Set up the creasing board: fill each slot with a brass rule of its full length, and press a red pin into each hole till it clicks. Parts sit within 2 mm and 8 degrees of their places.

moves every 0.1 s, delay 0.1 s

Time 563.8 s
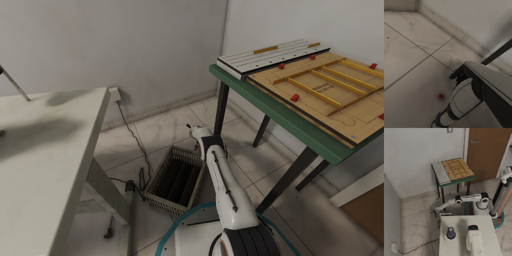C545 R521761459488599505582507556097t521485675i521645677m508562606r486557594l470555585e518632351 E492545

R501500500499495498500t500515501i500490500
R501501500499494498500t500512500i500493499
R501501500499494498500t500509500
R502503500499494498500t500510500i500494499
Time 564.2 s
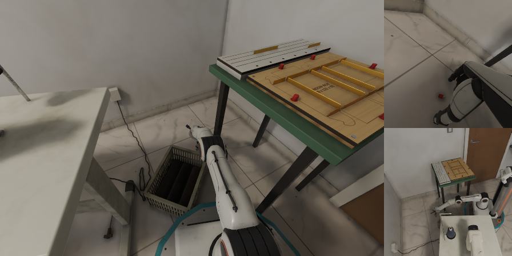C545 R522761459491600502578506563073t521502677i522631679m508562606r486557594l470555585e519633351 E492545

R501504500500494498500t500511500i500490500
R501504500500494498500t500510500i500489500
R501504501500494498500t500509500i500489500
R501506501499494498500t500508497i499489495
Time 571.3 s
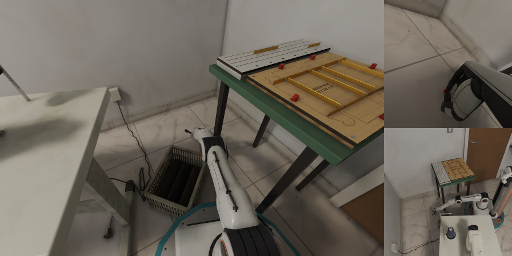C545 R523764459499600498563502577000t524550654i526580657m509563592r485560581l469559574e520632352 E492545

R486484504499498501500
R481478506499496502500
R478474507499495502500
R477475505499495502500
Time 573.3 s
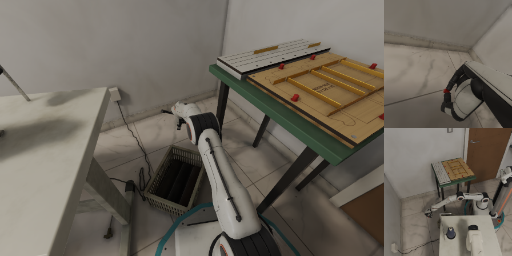C545 R473712463489599495520507598000t524550654i526580657m509563592r485560581l469559574e507595345 E492545

R486472487500492501500
R488472485500493501500
R489473484499493500500
R490474481498493500500
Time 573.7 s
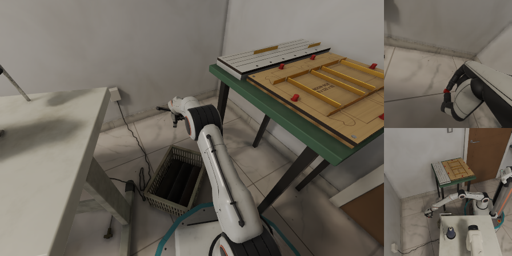C545 R467700457489599495508506599000t524550654i526580657m509563592r485560581l469559574e507583340 E492545

R493473479499494500500
R495472477499494500500
R496473476498494500500
R498473475498494500500
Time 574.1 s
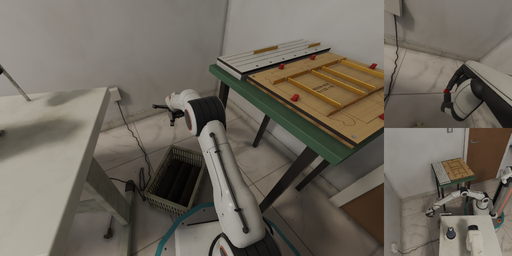C545 R464688447490599493499507600000t524550654i526580657m509563592r485560581l469559574e508570333 E492545

R500473474498494500500
R501473474498495500500
R502473473498495499500
R503473473498495499500
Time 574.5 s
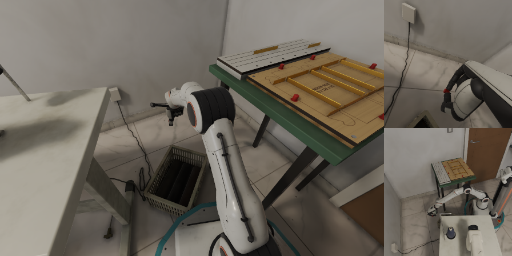C545 R464678437491599491491508599000t524550654i526580657m509563592r485560581l469559574e510561326 E492545

R504473472499495500500
R505473473499495500500
R506473474499495499500
R506473473499495499500
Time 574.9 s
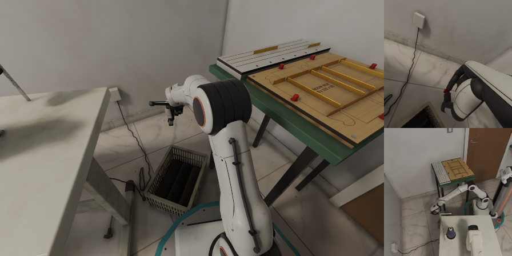C545 R466665424492599491483508598000t524550654i526580657m509563592r485560581l469559574e515548312 E492545

R507473473499495499500
R508474474500496499500
R509473474500496499500
R509474474500496499500
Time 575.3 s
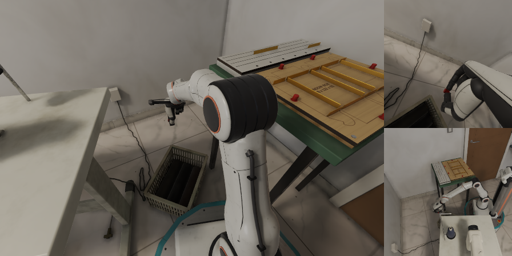C545 R469653413494599492476507597000t524550654i526580657m509563592r485560581l469559574e520541299 E492545

R510475474500496499500
R510476474500496499500
R511477475501496499500
R511477475501496499500
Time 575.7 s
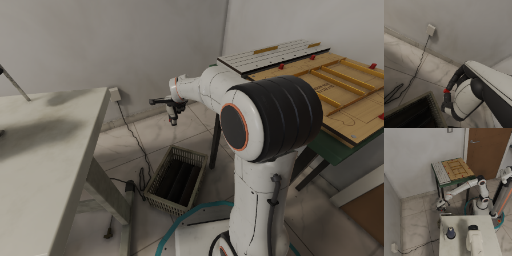C545 R472644403496600493471506596000t524550654i526580657m509563592r485560581l469559574e524536289 E492545

R511478475501496499500
R511479474501496499500
R511481474501496499500
R512482474501496499500
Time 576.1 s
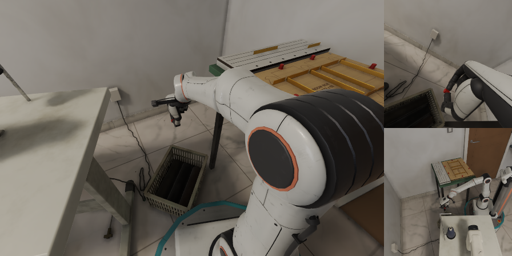C545 R478634391498600497465502594000t524550654i526580657m509563592r485560581l469559574e532533271 E492545

R512483475501497499500
R511484475501497498500
R508489480501497498500
R506493486
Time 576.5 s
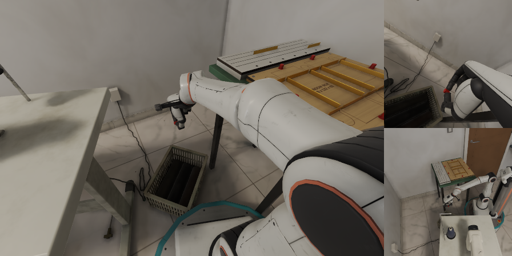C545 R482627381499600500461500592000t524550654i526580657m509563592r485560581l469559574e535533260 E492545

R504496493499499500500
hold
hold
hold
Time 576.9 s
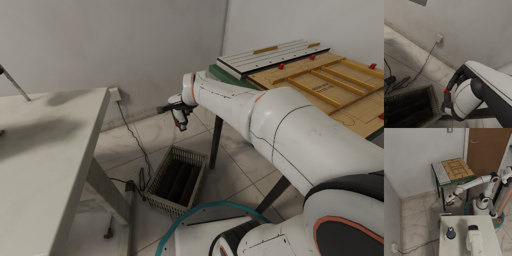C545 R484625378500600500459500591000t524550654i526580657m509563592r485560581l469559574e537533256 E492545

hold
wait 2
R501500501
hold
hold
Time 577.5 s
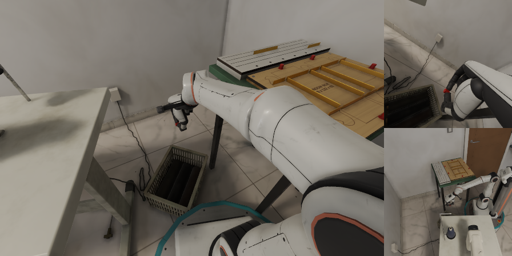C545 R484625378500600500459500591000t524550654i526580657m509563592r485560581l469559574e537533256 E492545

Rt501503499i501496497
hold
B497500500
B488500500
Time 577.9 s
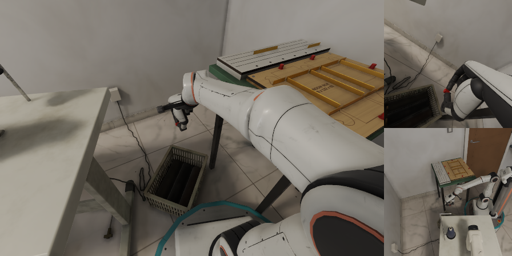C545 R484626378500600500459500591000t525550655i526579656m509563592r485560581l469559574e537533256 E492545

B475499500
B462498500
B451498500
B444499500
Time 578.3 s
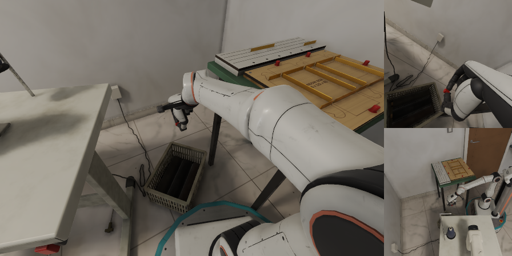C545 R483626376500600499460501591000t525550655i526579656m509563592r485560581l469559574e534533254 E492545

B440498500
R500499499501500500500 B440498500
B445498500
B452499501
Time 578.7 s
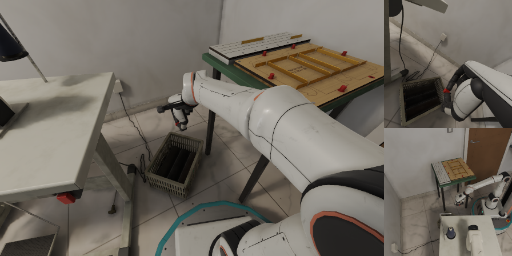C545 R486625373500600500460500592000t525550655i526579656m509563592r485560581l469559574e539532248 E492545

R501500501 B461499501
B472499500
B486499500
hold
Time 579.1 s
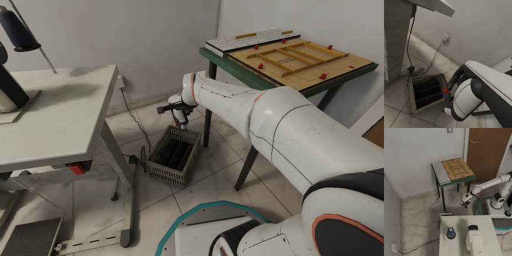C544 R482619379500600501460499592000t525550655i526579656m509563592r485560581l469559574e534526257 E492545

hold
R500500500499500500500
hold
hold
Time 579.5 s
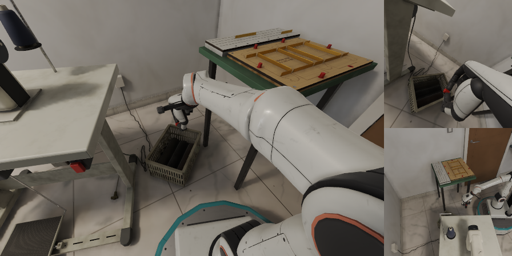C546 R483628376500600500460500592000t525550655i526579656m509563592r485560581l469559574e535536254 E492545

hold
R500497500
R500494500e500495500
R501491500e500490500
R501488499t500504498i500497499e500486500
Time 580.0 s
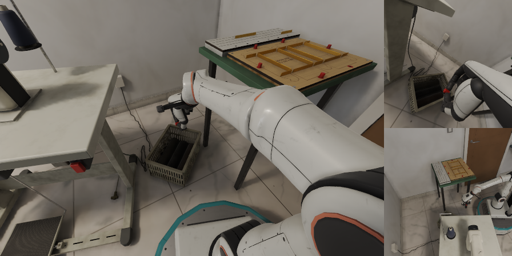C546 R483627376500600500460500592000t525550655i526579656m509563592r485560581l469559574e535535254 E492545

R500485499e500484500
R500481500e500481500
R501478500e500480500
R501475500e500480499
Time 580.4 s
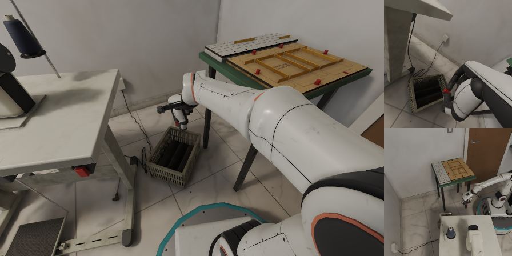C546 R479624380500600500459500591000t524550655i526580656m509563592r485560581l469559574e532530258 E492545

R500474500e500480499
R500477500e500479500
R500479499e500479500
R500480499e500480500
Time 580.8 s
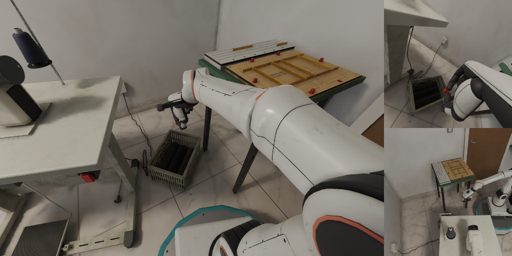C545 R486624377500600500460500592000t524550655i526580656m509563592r485560581l469559574e537532255 E492545

R501479500e500480500
R501480500e500481500
R500480500e500480500
R500480500e500480500
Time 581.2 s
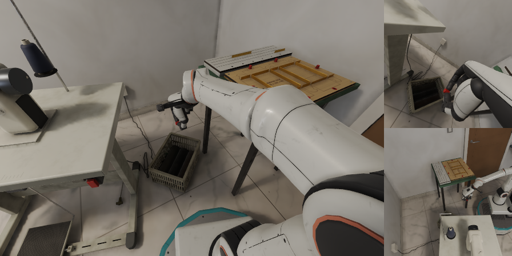C546 R487623378500600500460500592000t524550655i526580656m509563592r485560581l469559574e538532254 E492545

R501480500e500480500
R501480500e500480500
R500481500e500480500
R500479499e500480500
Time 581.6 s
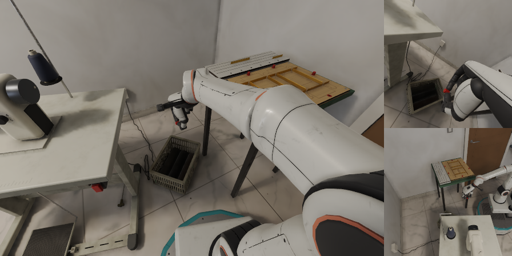C546 R491627379500600500460500592000t524550655i526580656m509563592r485560581l469559574e543536256 E492545

R501478499e500479499
R501478500e500479500
R500480500e500480500
R500480500e500480500
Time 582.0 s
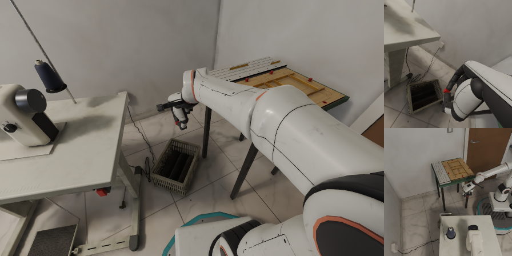C545 R489624378500600500460500592000t524550655i526580656m509563592r485560581l469559574e541532255 E492545

R501480500e500480500
R501480500e500480500
R501480499e500481500
R500479499e500480500
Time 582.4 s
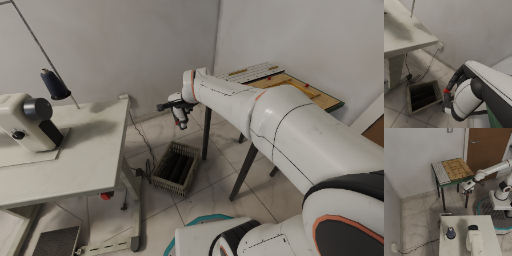C545 R486623376500600500460500592000t524550655i526580656m509563592r485560581l469559574e537532254 E492545

R500480500e500480500
R501480500e500480500
R501479500e500480500
R500480500e500480500
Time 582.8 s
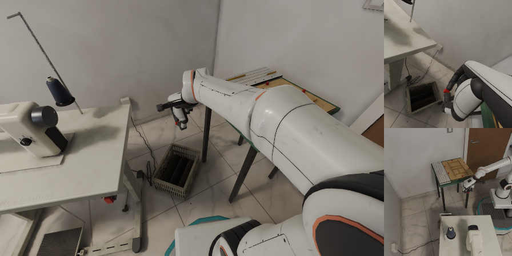C545 R486619378500600500460500592000t524550655i526580656m509563592r485560581l469559574e538527255 E492545

R500480500e500480500
R501480499e500480500
R501479499e500480500
R501479500e500480500
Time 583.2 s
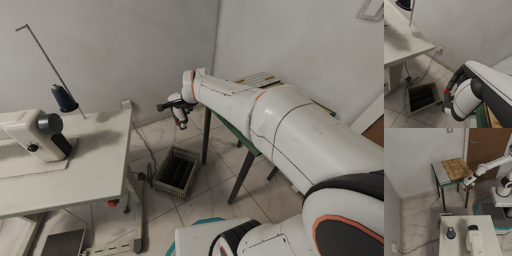C545 R491620379500600500460500592000t524550655i526580656m509563592r485560581l469559574e542528256 E492545

R500479500e500480500
R500481500e500480500
R501480500e500480500
R501480499e500480500
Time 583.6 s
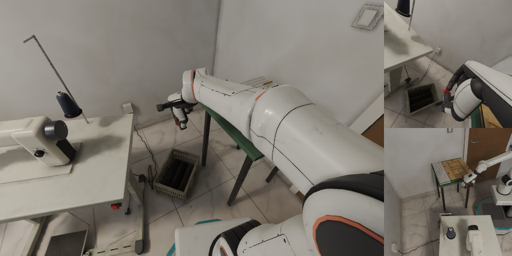C545 R487622379500600500460500591000t524550655i526580656m509563592r485560581l469559574e539531256 E492545

R501479499e500479500
R500482500e500479501
R500486500e499481502
R501490500e500486501
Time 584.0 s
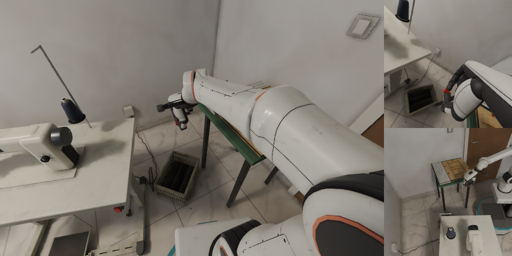C545 R487623377500600500461500592000t524550655i526580656m509563592r485560581l469559574e538531254 E492545

R501493499e500492500
hold
hold
hold
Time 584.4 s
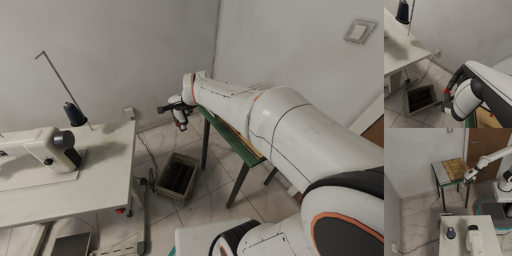C545 R484628381500600500459500591000t524550655i526580656m509563592r485560581l469559574e536535260 E492545

hold
B501499500
B501494500
B502484500
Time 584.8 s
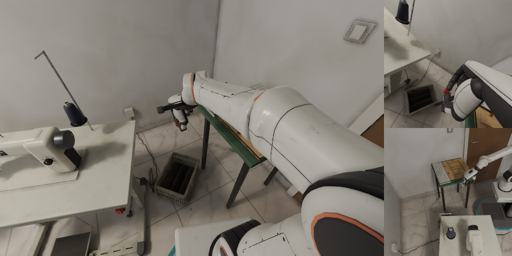C545 R484628382500600500459500591000t524550655i526580656m509563592r485560581l469559574e537535260 E492545

B504474500
B505465500
B506457500
R501499500 B507449500
